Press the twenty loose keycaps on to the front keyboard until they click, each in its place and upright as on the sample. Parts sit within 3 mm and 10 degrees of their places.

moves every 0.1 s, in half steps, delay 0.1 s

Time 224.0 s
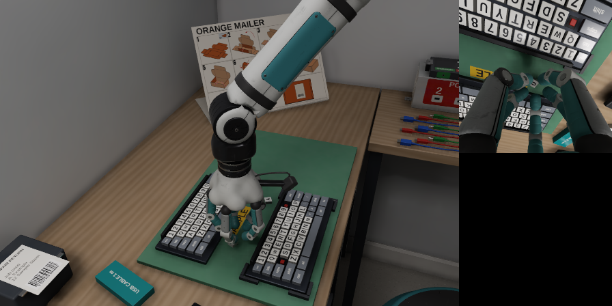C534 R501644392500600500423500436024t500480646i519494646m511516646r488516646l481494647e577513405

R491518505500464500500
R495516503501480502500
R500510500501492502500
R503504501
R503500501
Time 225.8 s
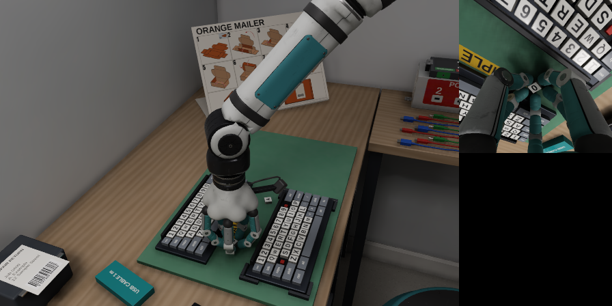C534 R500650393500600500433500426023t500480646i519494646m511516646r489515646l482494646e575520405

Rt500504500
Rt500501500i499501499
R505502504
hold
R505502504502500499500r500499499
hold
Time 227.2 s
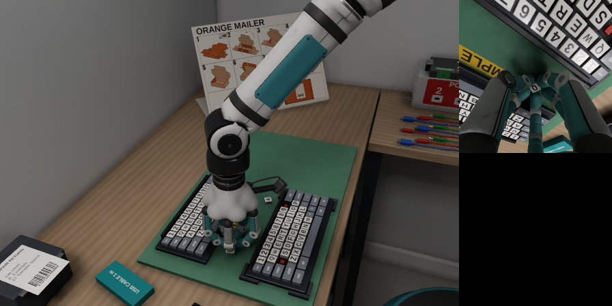C534 R500650393500600500433500426017t500484647i515495645m510513647r491513646l485495647e576519405

R504466503500498500500
R506458504500494500500m500499499
R513464507500484500500l500500499
R518476513500472500500
R526488520500458500500
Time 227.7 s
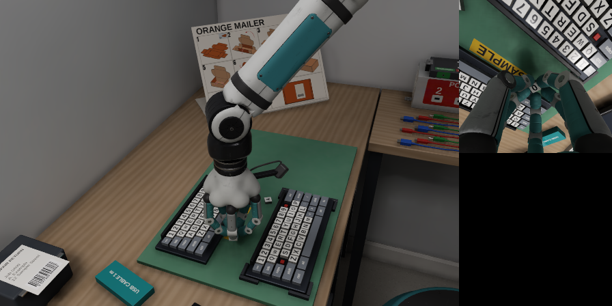C534 R502642395500600500446500416017t500483647i515495645m510513647r491513646l484495646e577511406

R533496526500444500500
R537498528500438500500
R540498529500436500500
R540496529500434500500
R538498530500434500500
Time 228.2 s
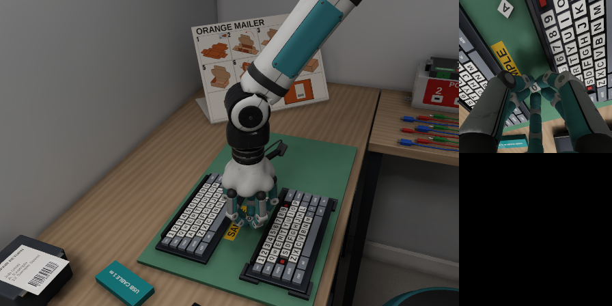C534 R512642403500600500502500400017t500483647i515495645m510513647r491513646l484495646e579503409

R538498530500436500500
R540498529500436500500
R540498529500434500500
R538498530500434500500
R538498530500434500500
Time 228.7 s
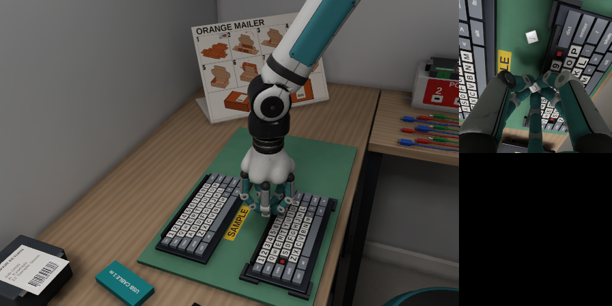C534 R522642411500600500559500419017t500483647i515495645m510513647r491513646l484495646e581497414

R538498530500436500500m499500500
R537500528500440500500
R533502526500444500500
R525504519500456500500
R520504512500470500500m500499499
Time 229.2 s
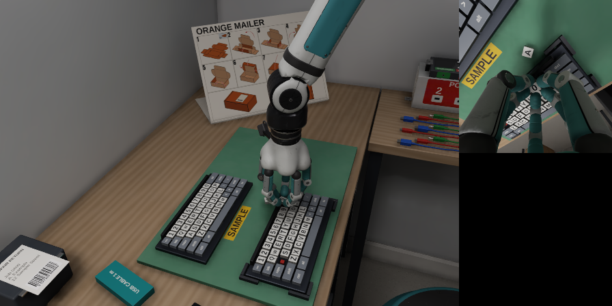C534 R529643417500600500589500454017t500483647i515495645m510514647r491513646l484495646e583493417

R511502508500484500500
R506502504
hold
hold
hold
R503502501500486500500
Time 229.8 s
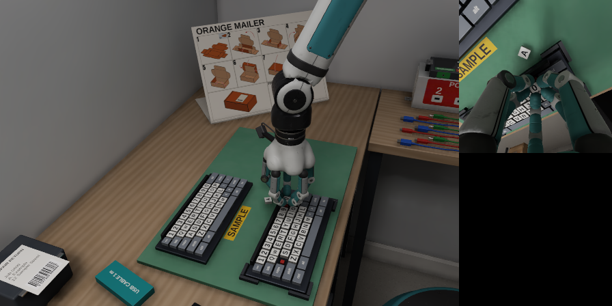C534 R530644417500600500592500461017t500483647i515495645m510514646r491513646l484495646e583493418

R503504501500474500500
R503504501500480500500
R503502501
hold
hold
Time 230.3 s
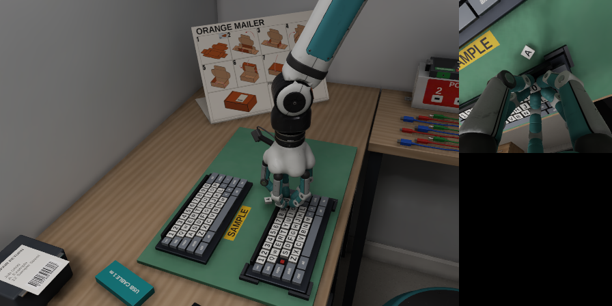C534 R530645417500600500596500473017t500484647i515495645m510514646r491513646l484495646e583494418

Rr500499500
hold
Rt500499500m500501500r500501500
Ri501500500m501501500l499500500
Rt500498500i502499500m501501500r499501500l498499500
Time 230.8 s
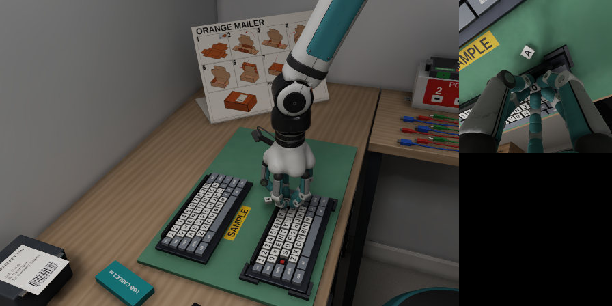C534 R530645417500600500596500473018t500483647i515495645m510514646r491513646l484495646e583494418

Rm501501500r499501500
Rt500498500r499501500
Rt500499500r499501500
hold
R501494502i499500500
R501490502500506500500
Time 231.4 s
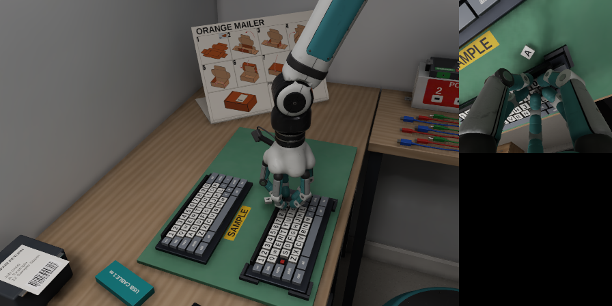C534 R530644418500600500596500472022t500481646i517494645m511515646r489515646l482494646e583494418

R498486505500518500500t500499500i500500501r499501500
R495486507500530500500i502500501m501501500l499500500
R489488510500548500500
R486492512500562500500
R483496515500568500500
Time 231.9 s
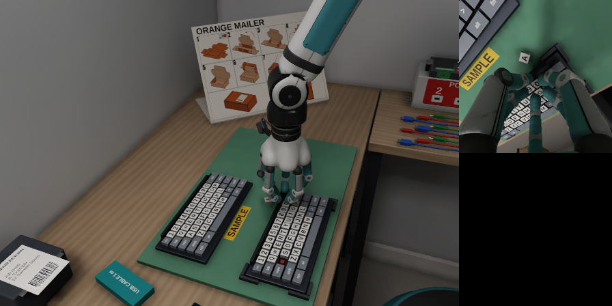C534 R528642420500600500581500441024t500480646i518494646m512516646r489516646l482494646e583494419

R481498516501570502500
R483498515501570502500
R482500514500570500500i500499500
R484506513500568500500
R487514514500562500500
